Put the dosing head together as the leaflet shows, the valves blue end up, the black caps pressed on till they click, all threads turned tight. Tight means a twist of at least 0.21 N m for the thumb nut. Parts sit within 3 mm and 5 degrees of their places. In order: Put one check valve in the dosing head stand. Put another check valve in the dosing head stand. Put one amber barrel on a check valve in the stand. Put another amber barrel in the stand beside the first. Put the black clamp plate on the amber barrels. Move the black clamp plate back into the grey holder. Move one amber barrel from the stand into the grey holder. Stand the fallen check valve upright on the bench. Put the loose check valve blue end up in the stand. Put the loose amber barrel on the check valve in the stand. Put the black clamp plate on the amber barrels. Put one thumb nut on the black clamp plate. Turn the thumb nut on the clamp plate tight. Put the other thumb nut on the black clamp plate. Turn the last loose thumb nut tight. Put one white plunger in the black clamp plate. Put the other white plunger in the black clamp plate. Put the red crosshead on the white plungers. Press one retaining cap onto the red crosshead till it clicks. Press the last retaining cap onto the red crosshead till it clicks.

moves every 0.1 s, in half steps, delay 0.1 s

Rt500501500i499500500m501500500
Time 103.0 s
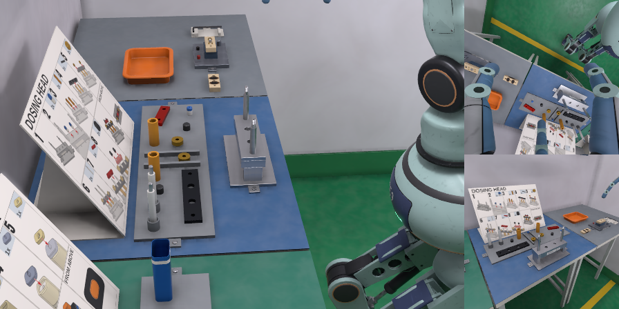C534 R539631614500600500503500400142t500418647i571541647m429541647e587554543

R495500498t500512500i490494500m510494500
R490498496500502500500
R485500495500504500500t500510499i491495499m509495499
R480508493500506500500t500507499i491495499m509495499
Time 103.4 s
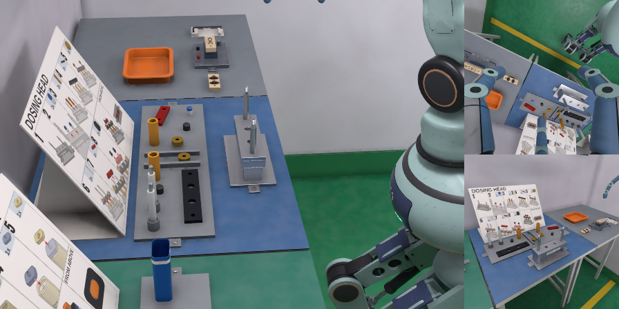C534 R537631613500600500502500400125t500429647i561535647m439535647e587554543

R475514493500506500500t500506500i490495500m510495500
R473518492500506500500t500505500i490494500m510494500
R470520490500508500500t500506500i489494500m511494500
R467526488500510500500t500507500i490494500m510494500
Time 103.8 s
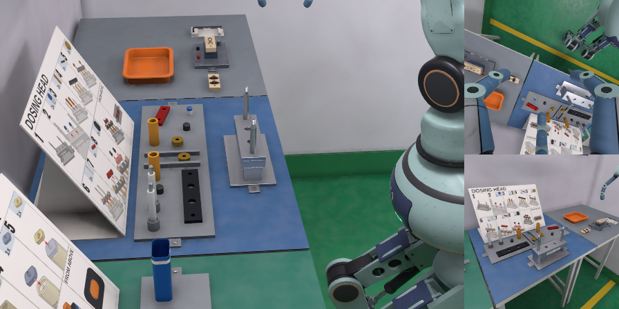C534 R532634612501600500497500400103t500437647i550529647m450529647e585555544

R465528488500510500500t500508500i490494500m510494500
R465528488501510502500t500509500i490494500m510494500
R464530486499510503500t500509500i490494500m510494500
R464530486498510501500t500509500i490494500m510494500
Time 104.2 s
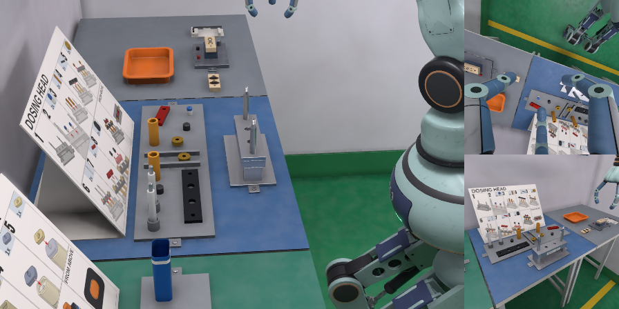C534 R524640609501600500489500401077t500447646i537522647m463522647e582557546

R465530488500510500500t500511500i490494500m510494500
R465532488500510500500t500512500i489494500m511494500
R465530488501508502500t500512500i489494500m511494500
R466530490501508502500t500512500i494496500m506496500
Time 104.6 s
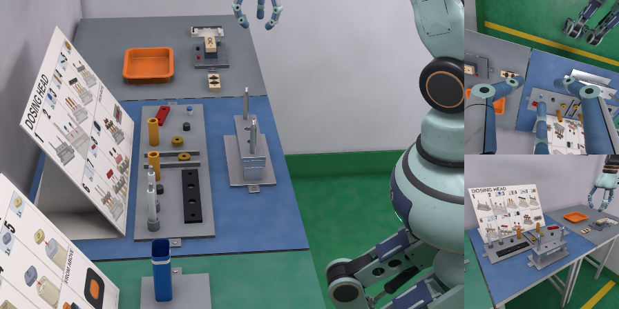C534 R516647606501600500481500402049t500461647i525515647m475515647e577559549

R465530488500510500500t500512500i495497500m505497500
R465530488500510500500t500512500
R467532488501510502500t500503499i493496498m507496498
R467532488499510503500t500511495i482490491m518490491
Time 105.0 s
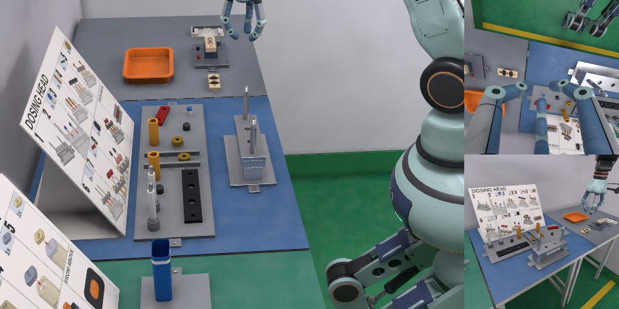C534 R508654604501600500474500403029t500476647i519511647m481511647e572562551

R468532489498510501500t500504499i495497498m505497498
R468532489500510500500t500510497i491495495m509495495
R468532489500508500500t500497503i510506505m490506505
R468532489500508500500
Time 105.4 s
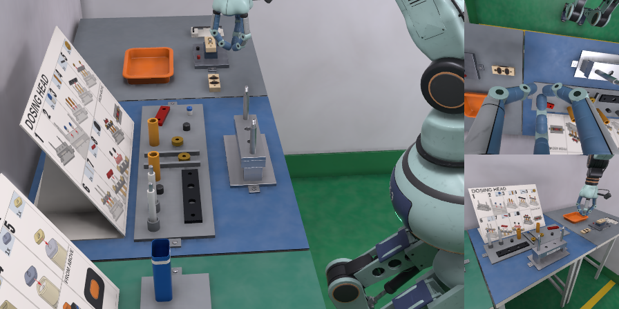C534 R501661601501600500467500406007t500484644i508505642m492505642e566565552

R465532488501510502500
R465534488501510502500
R468534489500510500500
R468532489500510500500
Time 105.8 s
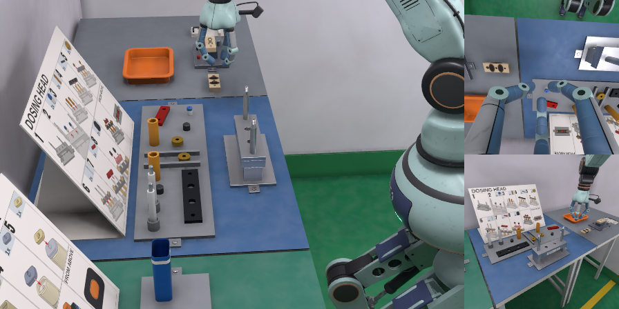C534 R494669599501600500460500408025t500479647i518510647m482510647e560570554

R469534489500510500500
R468534489501510502500
R468534489501510502500
R469534489500508500500
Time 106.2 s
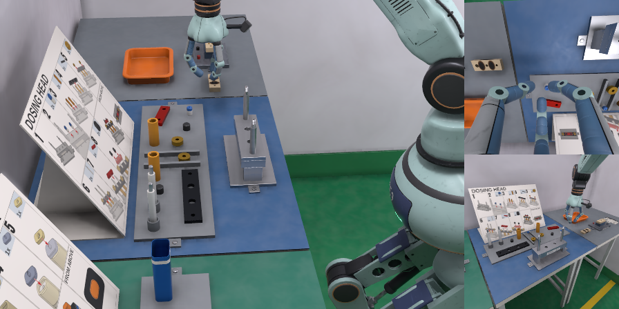C534 R487676596501600500453500412026t500479647i518511647m482511647e554575555

R470534490498508501500
R470532490499510503500
R475530491501508502500
R479526491500506500500
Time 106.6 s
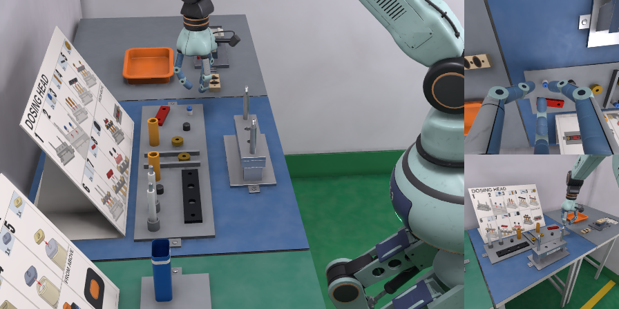C534 R480683594500600500447500415026t500479647i518511647m482511647e549581556

R483524494500506500500
R485522495500506500500
R490518496500504500500
R492514497500504500500
